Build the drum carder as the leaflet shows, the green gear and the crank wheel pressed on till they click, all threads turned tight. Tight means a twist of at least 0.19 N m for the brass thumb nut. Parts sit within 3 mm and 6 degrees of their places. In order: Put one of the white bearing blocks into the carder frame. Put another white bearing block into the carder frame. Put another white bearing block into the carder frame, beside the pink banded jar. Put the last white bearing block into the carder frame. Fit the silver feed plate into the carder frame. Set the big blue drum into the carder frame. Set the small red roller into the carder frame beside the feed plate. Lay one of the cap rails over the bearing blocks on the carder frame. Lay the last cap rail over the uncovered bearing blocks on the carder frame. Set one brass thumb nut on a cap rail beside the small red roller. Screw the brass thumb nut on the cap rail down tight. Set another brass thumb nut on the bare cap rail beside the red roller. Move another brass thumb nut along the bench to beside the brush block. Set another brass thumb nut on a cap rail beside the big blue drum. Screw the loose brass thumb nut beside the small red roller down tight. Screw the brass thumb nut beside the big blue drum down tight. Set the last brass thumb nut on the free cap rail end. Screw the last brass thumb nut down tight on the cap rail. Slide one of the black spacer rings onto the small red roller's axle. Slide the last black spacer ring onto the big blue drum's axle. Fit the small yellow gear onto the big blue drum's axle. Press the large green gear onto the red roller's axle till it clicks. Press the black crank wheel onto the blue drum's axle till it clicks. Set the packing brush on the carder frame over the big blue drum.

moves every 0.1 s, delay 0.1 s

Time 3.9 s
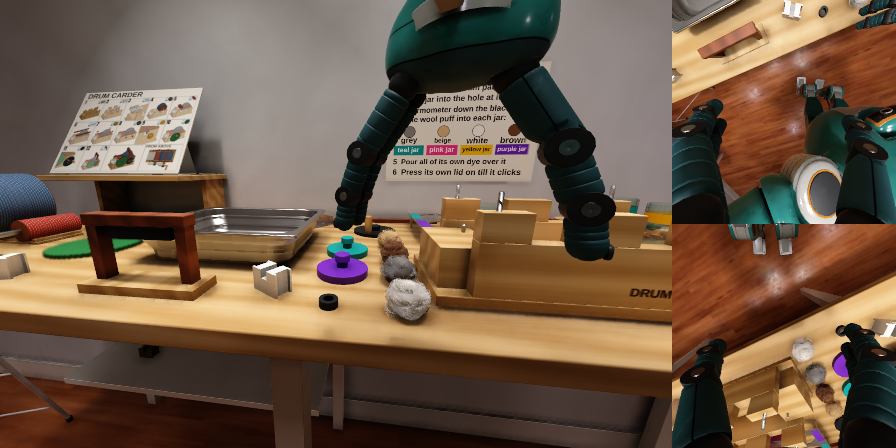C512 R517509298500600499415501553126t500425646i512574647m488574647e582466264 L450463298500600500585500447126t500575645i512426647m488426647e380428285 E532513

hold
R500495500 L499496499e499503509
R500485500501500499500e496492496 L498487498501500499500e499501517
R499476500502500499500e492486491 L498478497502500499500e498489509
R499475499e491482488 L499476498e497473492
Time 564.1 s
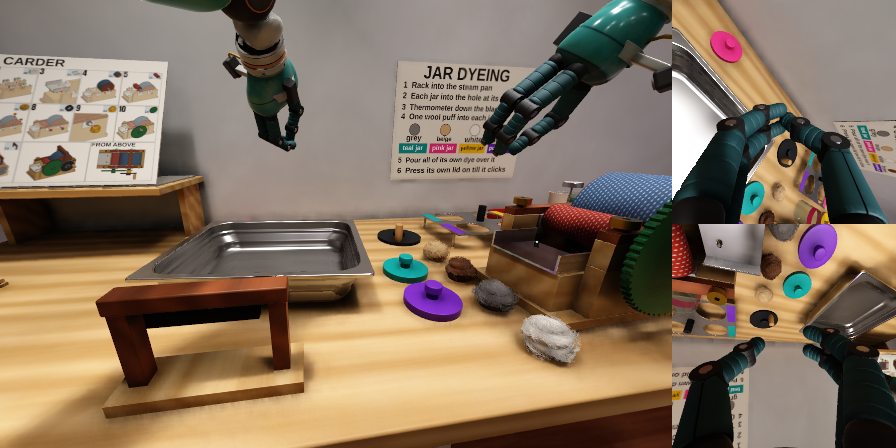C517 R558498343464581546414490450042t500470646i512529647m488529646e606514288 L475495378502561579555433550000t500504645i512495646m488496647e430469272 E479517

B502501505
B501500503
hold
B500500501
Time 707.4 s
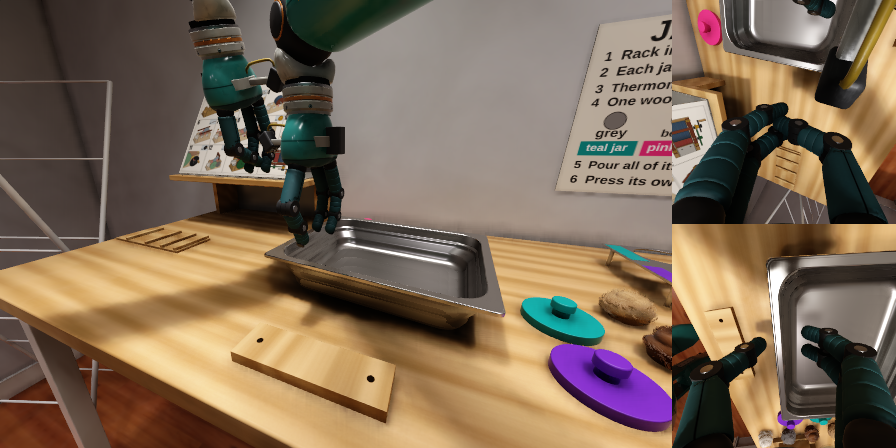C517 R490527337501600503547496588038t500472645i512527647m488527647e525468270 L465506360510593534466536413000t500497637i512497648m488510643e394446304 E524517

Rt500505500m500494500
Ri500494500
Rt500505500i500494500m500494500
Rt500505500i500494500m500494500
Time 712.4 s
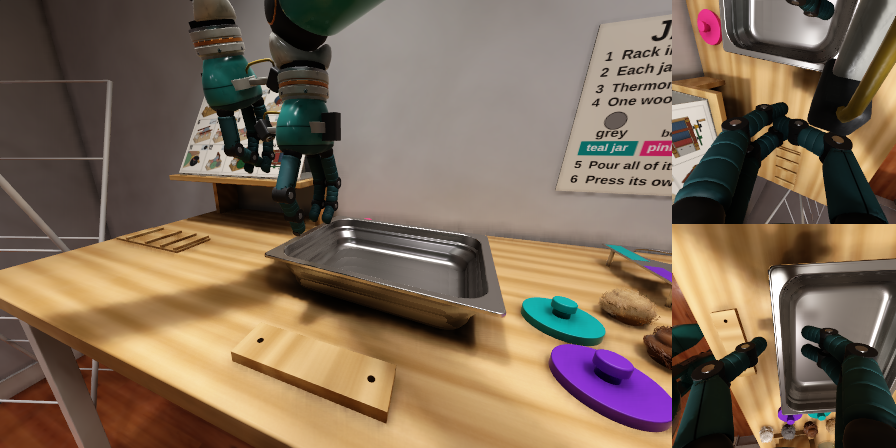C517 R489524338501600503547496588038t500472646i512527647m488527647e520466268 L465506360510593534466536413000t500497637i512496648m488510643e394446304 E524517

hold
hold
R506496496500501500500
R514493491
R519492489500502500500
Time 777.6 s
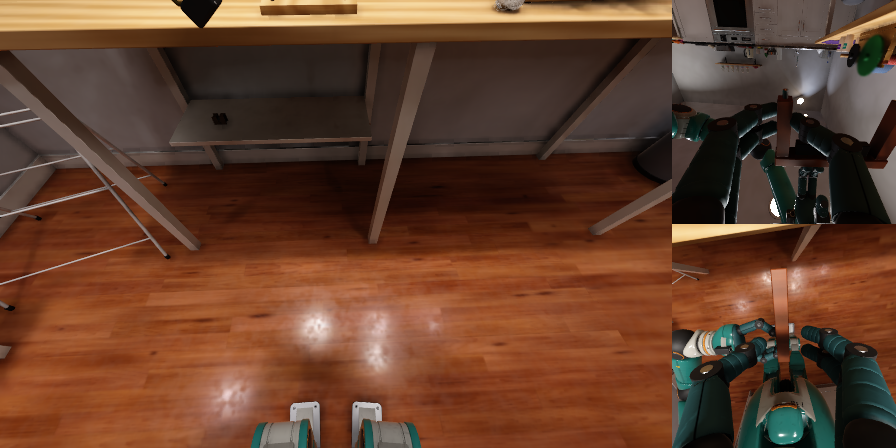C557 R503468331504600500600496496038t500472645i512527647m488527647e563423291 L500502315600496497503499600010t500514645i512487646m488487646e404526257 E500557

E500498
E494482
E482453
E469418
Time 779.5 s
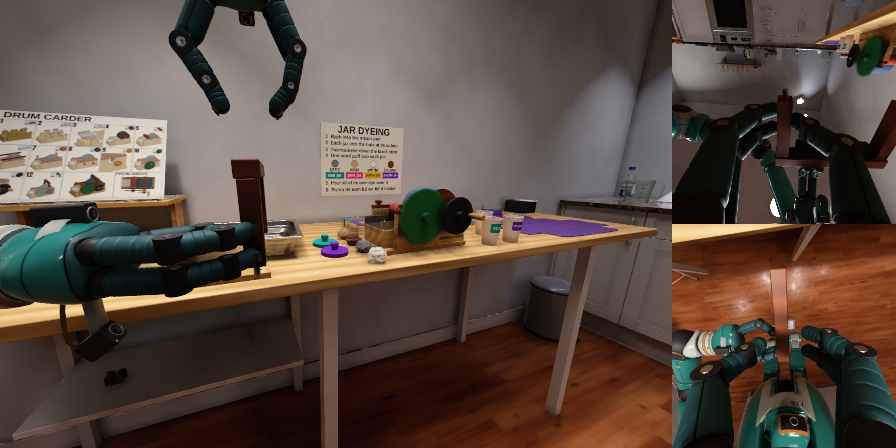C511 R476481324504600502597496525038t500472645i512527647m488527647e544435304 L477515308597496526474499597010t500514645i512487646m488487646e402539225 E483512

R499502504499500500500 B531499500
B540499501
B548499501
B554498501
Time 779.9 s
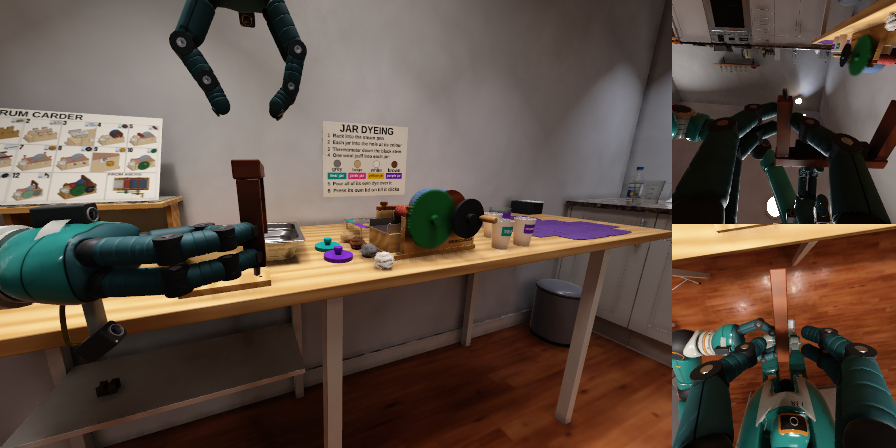C511 R476481324503600501597496525038t500472645i512527647m488527647e544436305 L477515308597496526474499597010t500514645i512487646m488487646e401539227 E483512

B560498501
B564498501
B567498500
B569498500
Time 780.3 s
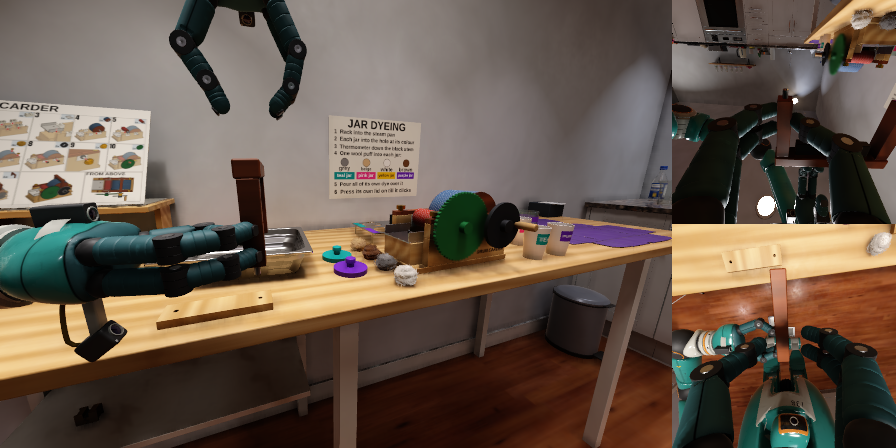C511 R476481324503600501597496525038t500472645i512527647m488527647e544436302 L477515308597496526474499597010t500514645i512487646m488487646e402538224 E483512

B569498501
B567498501
B565498501
B560498501
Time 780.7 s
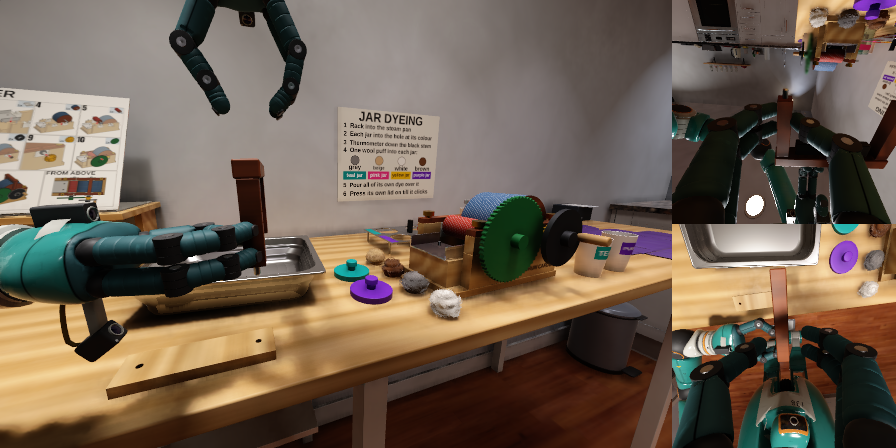C511 R476481324503600501597496525038t500472645i512527647m488527647e544436306 L477515308597496526474500597010t500514645i512487646m488487646e401538227 E483512

B554498501
B547499501
L501499498 B540499500
B531499500
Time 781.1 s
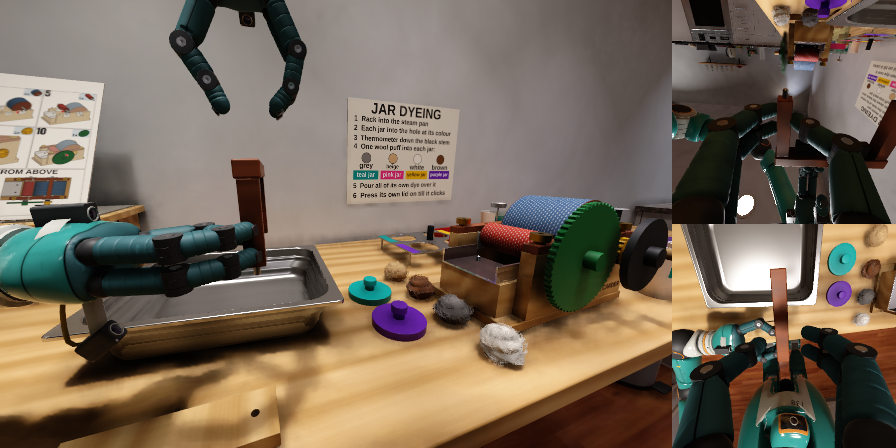C511 R476481324503600501597496525038t500472645i512527647m488527647e544435304 L477515308597496526474500597010t500514645i512487646m488487646e402538226 E483512

B522499500
B512500500
hold
hold
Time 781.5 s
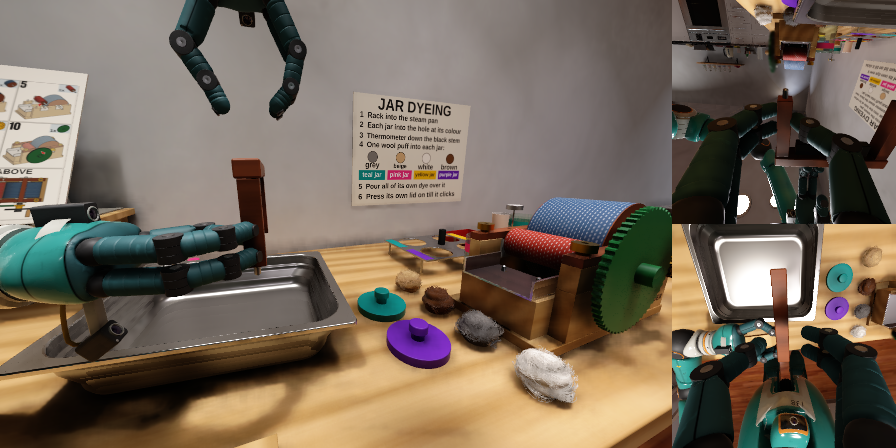C511 R476481324504600501597496525038t500472645i512527647m488527647e544435302 L477515308597496526474500597010t500514645i512487646m488487646e402538223 E483512

hold
hold
hold
hold
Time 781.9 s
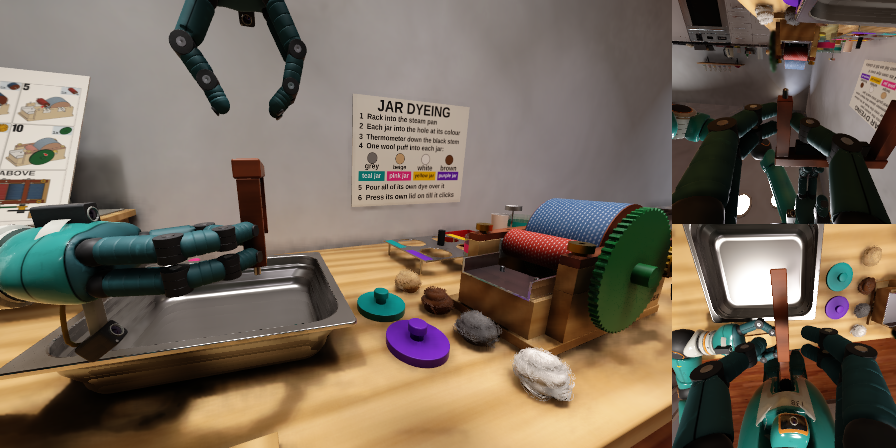C511 R476481324503600501597496525038t500472645i512527647m488527647e544436302 L477515308597496526474499597010t500514645i512487646m488487646e402538224 E483512

hold
R500499499
hold
hold
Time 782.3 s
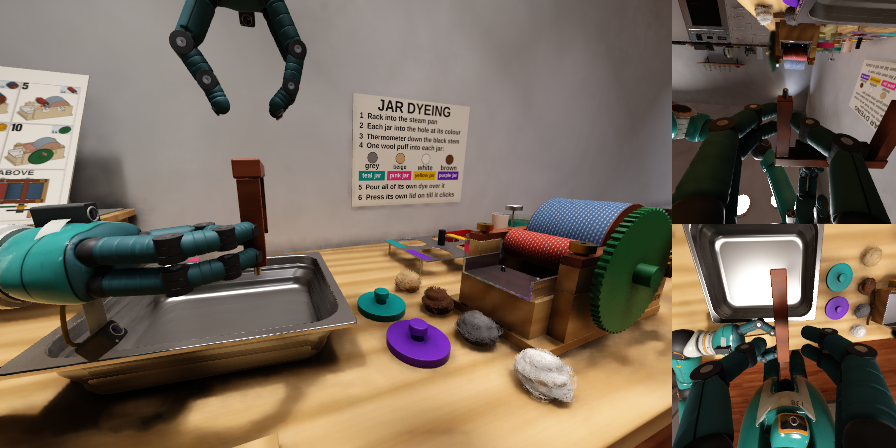C511 R476481324503600501597496525038t500472645i512527647m488527647e544435302 L477515308597496526474499597010t500514645i512487646m488487646e402538224 E483512

R499512501
R498524501501500499500
R499528502
R499524501
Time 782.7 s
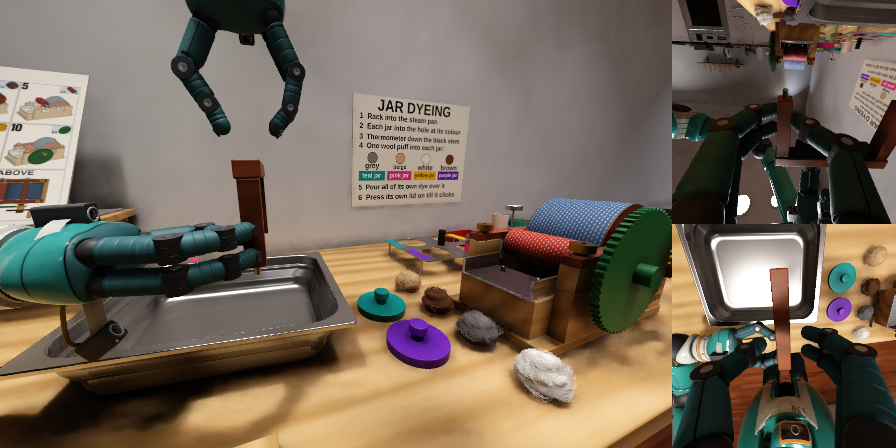C511 R475489324505600502597495525038t500472645i512527647m488527647e544439304 L477515308597496526474499597010t500514645i512487646m488487646e402538224 E483512

R500521500
R500518500
R500511501
R500504500
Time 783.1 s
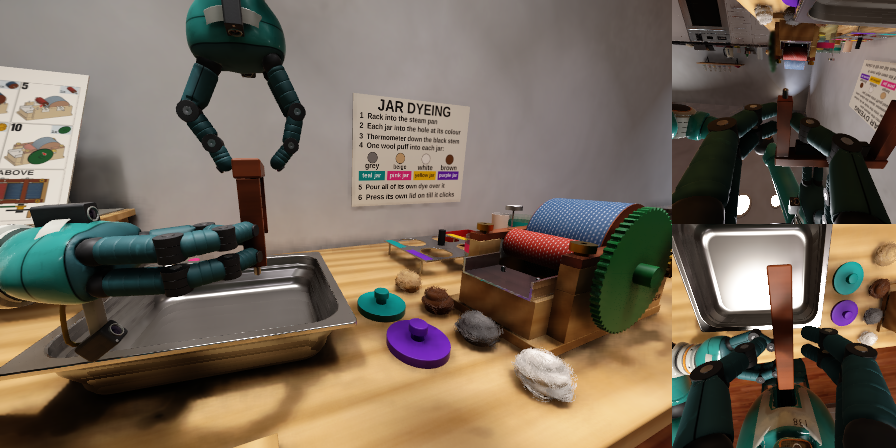C511 R475496325504600502597495525038t500472645i512527647m488527647e545442306 L477515308597496526474499597010t500514645i512487646m488487646e402538224 E483512

hold
R500500500
Rt500504500i500496500m500495500
Ri500495500
Rt500504500i500495500m500494500
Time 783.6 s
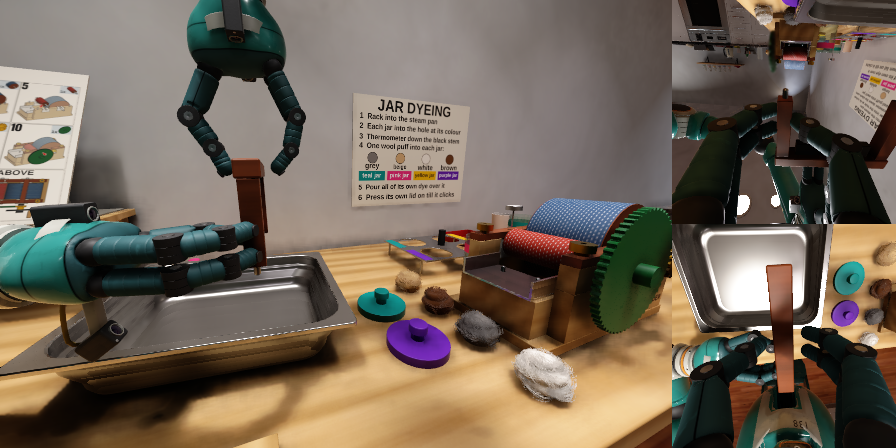C511 R475496325504600502597495525035t500473645i512525647m488525647e545442306 L477515308597496526474499597010t500514645i512487646m488487646e402538224 E483512

Rt500504500i500495500m500494500
Rt500504500i500495500m500494500
Rt500504500i500495500m500494500
Rt500504500i500495500m500494500
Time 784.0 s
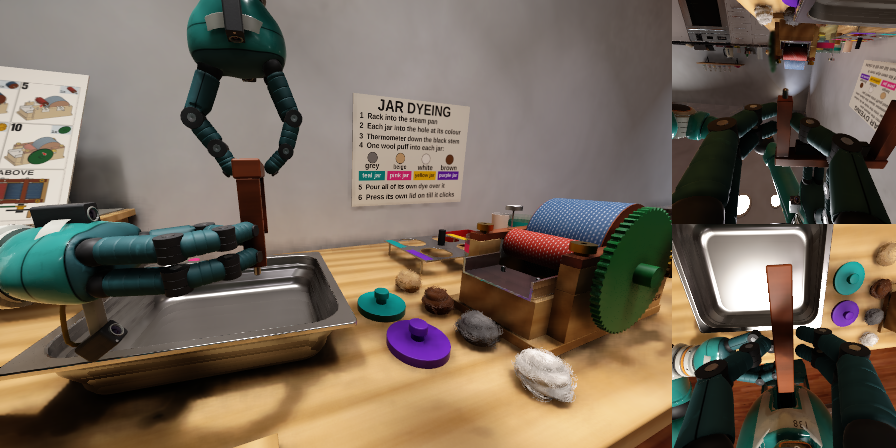C511 R475496325504600502597495525024t500478645i512519647m488518647e545442306 L477515308597496526474499597010t500514645i512487646m488487646e402538224 E483512

Rt500504500i500495500m500494500
Rt500499500i500495500m500499499
Rt500505499i500496499m500495498
Rt500517493i500488495m500486494
Rt500529486i500481491m500478490
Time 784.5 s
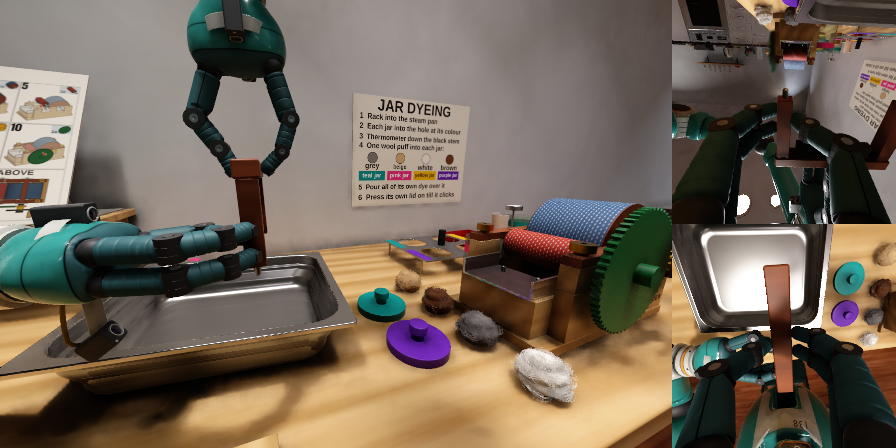C511 R475496325504600502597495525019t500480646i512515647m488515647e545442306 L477515308597496526474499597010t500514645i512487646m488487646e402538224 E483512

Rt500531483i500478489m500475488
Ri500477489
hold
hold
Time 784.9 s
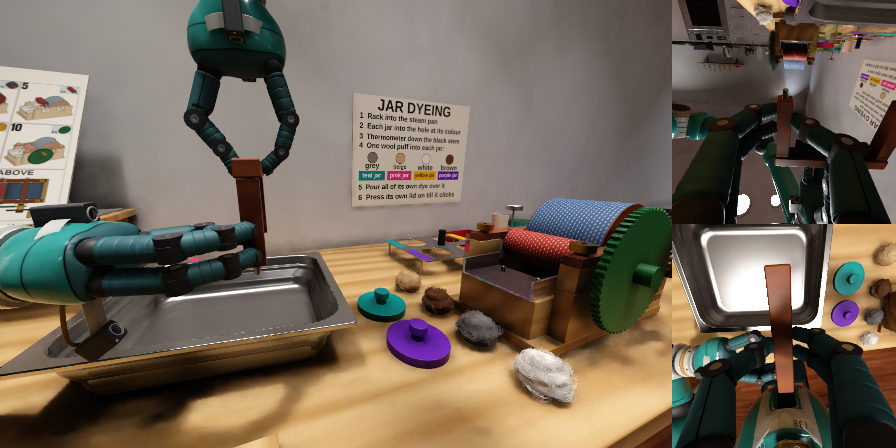C511 R475497324504600502597495525015t500482645i512515646m488515646e545442306 L477515308597496526474499597010t500514645i512487646m488487646e402538224 E483512

Rt500529485 Lt500484494i500514495m500514494
Lt500500501i500501500m500501500
Lt500501500i500499500m500499500
L499500500t500502500i500497500m500497500
L493500498t500503499i500497500m500497500
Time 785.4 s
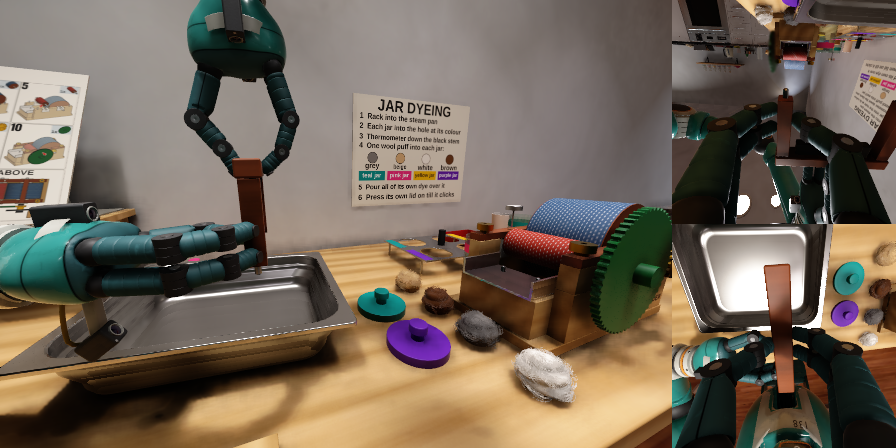C511 R475497325505600502597495525016t500482645i512515646m488515646e545442306 L477515308597496526474499597014t500516646i512485647m488485646e402538224 E483512

L485500496t500508499i500491499m500492499
L478498493t500511499i500489499m500490500
L473494492t500508500i500491500
L469491491
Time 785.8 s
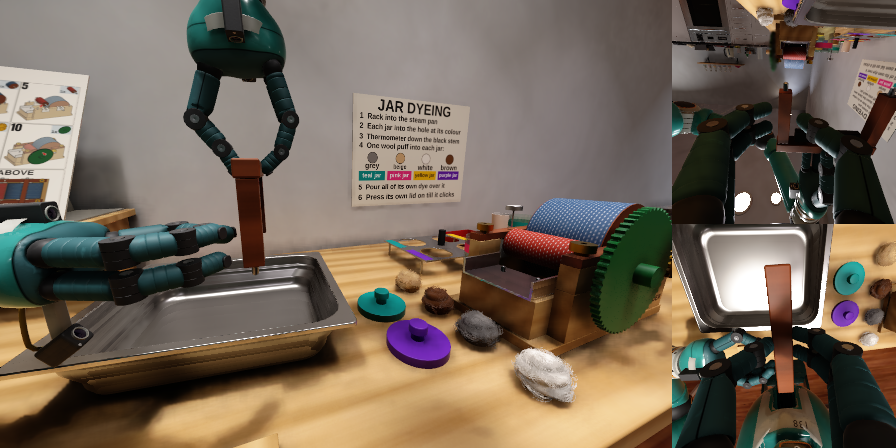C511 R475496324504600502597495525015t500482645i512515646m488515646e545442306 L466513305597496526474499597034t500526645i512475646m488476646e398537220 E483512

L466489491
L462486490
L463485490
L477490493
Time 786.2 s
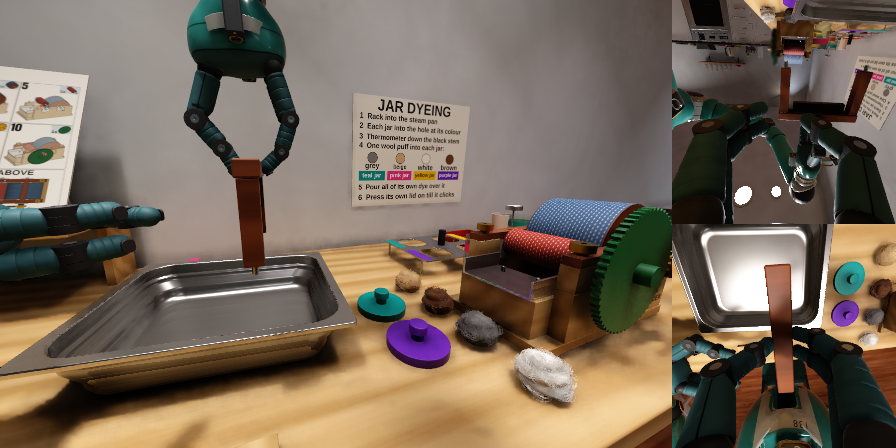C511 R475497324504600502597495525015t500482645i512515646m488515646e545442306 L452508301596496526474499597035t500527645i512474647m488475646e391533216 E483512

L492496497
hold
hold
E498500
E481500
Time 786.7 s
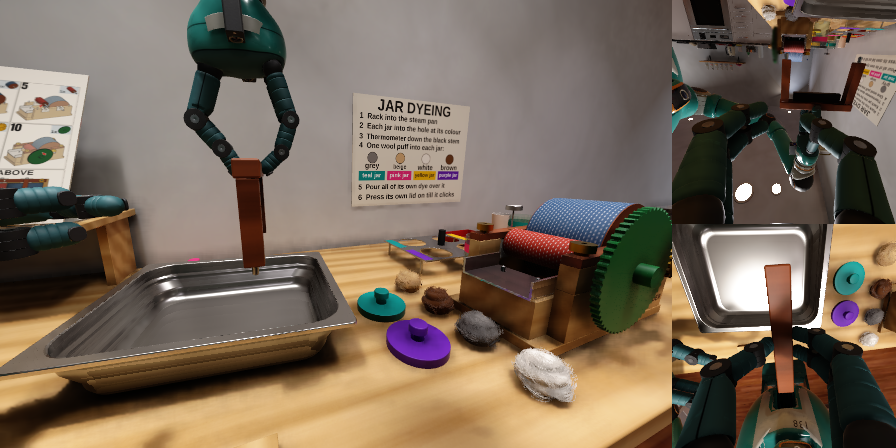C511 R475497325504600502597495525015t500482645i512515646m488515646e545442306 L450507301597496526474500597035t500527645i512474647m488475646e390532215 E483512

E452500
E421500
E404500
E408500
